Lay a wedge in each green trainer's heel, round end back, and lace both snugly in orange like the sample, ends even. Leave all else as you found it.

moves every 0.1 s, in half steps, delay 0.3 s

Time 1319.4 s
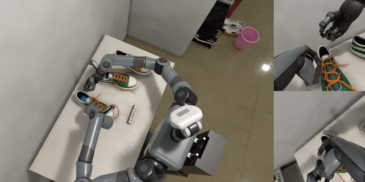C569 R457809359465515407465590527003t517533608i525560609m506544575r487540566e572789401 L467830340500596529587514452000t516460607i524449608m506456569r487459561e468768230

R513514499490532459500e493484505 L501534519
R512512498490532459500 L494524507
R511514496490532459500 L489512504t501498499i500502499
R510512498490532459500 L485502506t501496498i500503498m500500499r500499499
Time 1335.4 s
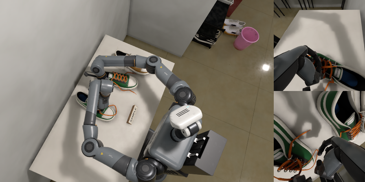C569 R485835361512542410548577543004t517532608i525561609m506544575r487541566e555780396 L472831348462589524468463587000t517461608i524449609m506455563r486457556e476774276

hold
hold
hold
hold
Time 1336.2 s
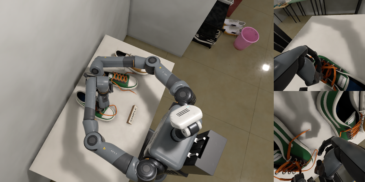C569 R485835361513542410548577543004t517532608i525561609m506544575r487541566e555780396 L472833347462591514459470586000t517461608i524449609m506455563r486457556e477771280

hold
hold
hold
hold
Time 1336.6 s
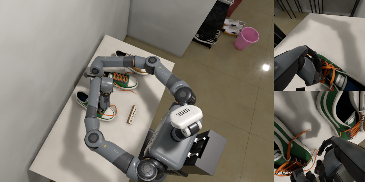C569 R485835361512542410548577543004t517532608i525561609m506544575r487541566e555780396 L472835347454588515462466586000t517461608i524449609m506455563r486457556e477769281

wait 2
L500496496498500490500e497492497
L500492494498500484500
L499494496499500487500e496488495
L499498498
hold
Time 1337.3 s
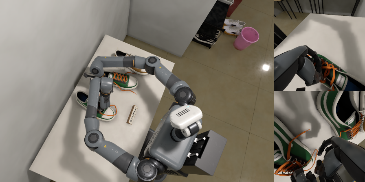C569 R485835361512542410548577543004t517532608i525561609m506544575r487541566e555780396 L472835346459590514460468586000t517461608i524449609m506455563r486457556e477768281

hold
hold
hold
L496502500
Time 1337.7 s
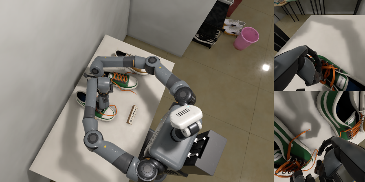C569 R485835361512542410548577543004t517532608i525561609m506544575r487541566e555780396 L472834346462591514459470586000t517461608i524449609m506455563r486457556e477767281

L490504502
L488504502
L488504502499500498500
L488502502500494494500
L489502504500486489500
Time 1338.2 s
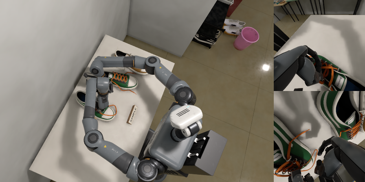C569 R485835361512542410548577543004t517532608i525561609m506544575r487541566e555780396 L470835346462591514459470586000t517461608i524449609m506455563r486457556e477767281

L488502507502476482500
L490502508501470476500
L488502509503468475500
L486500508505466479500
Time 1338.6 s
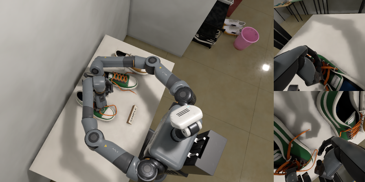C569 R485835361512542410548577543004t517532608i525561609m506544575r487541566e555780396 L468836348471595509445475580000t517461608i524449609m506455563r486457556e478769282

L485496506505466479500
L482494505502468482500
L484496502495474487500
L484498504487482490500
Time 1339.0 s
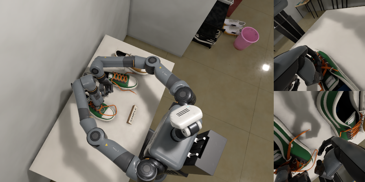C569 R485835361512542410548577543004t517532608i525561609m506544575r487541566e555780396 L465836349485599506423485563000t517461608i524449609m506455563r486457556e481772285

L488498502486486492500
L494496500490490497500
L497498499496496500500
hold
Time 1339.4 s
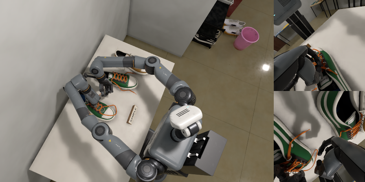C569 R485835361513542410548577543004t517532608i525561609m506544575r487541566e555780396 L462835349492600498415495553000t517461608i524449609m506455563r486457556e489771295

hold
hold
Rt500501500i500498500 L500500500
Rt500505500i500495500 Lt501496497i500503497m500501502r500500502
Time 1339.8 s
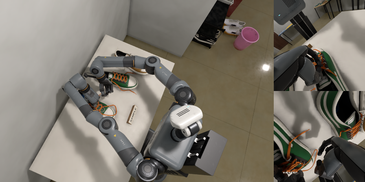C569 R485835361512542410548577543004t517532608i525561609m506544575r487541566e555780396 L462835349493600496414496551000t517461608i524449609m506455563r486457556e493771299

Ri500495500 Lt500501499i500497499m500501507r500501505
Rt500504500i500495500 Lt501506499i501492499m500501507r500502509
Rt500503500i500494500 Lt501507500i501491500m500500506r500502508
Rt500503500 Lm500500506
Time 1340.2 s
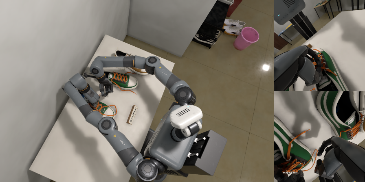C569 R485835361512542410548577543000t517535608i525557609m506544575r487541566e555780396 L462835349493600496414496551000t517461608i524448609m506456566r487458558e493771299

Rt500504500
Rt500504500 Lr500500501
Rt500500499i500498499 L500498500
Rt501502498i500496498m500500498r500500499 L497484499
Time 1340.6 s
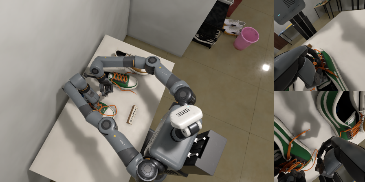C569 R485835361512542410548577543000t517538608i524551610m506544575r487541566e555780396 L462835349493600496414496551003t518467608i525440609m506456574r487460566e493771299

R500500500501498502500m500500497r500500497 L496466500504500499500
R490494495510484515500 L485466495516502496500
R477484490523464532500t500502499m500500497r500500497 L478478487531502490500
R471480486531454542500m500500497r500500498 L472486483540502487500
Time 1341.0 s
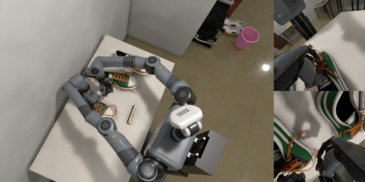C569 R485835362513543410547577543000t517539607i524550609m506544573r487541565e555780396 L462832349493600497414496551004t518468608i525439609m506456575r487460566e489769296

R471480486532452543500r500500498 L469486482544502485500
R473480487530452544500m500500498 L473488485546504486500
R476480488530454544500 L473490487546504486500
R476480488530454544500 L472490487544502487500
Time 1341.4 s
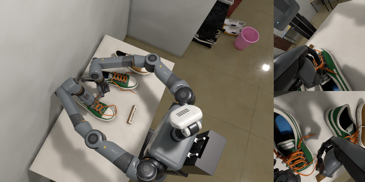C569 R480832360523564427509573568000t517539607i524550609m506544570r487541562e554773397 L456827347501597523415489551004t518468608i525439609m506456575r487460566e476771278

R475482486530452544500 L471492486542502486500
R474488482532452543500 L481496490531502490500
R476498482532454543500 L494498496
R475506480530454544500
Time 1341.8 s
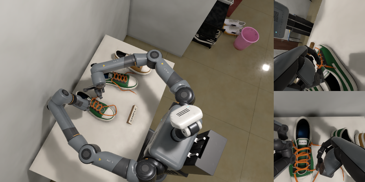C569 R474829358520586453460551577000t517539607i524550609m506544569r487541562e555766400 L450825345511584554414481548004t518468608i525439609m506456575r487460566e471776263

R474514478529452542500i500499499e511506506
R475520475527454541500
R475524475526460539500
R483528483516474526500
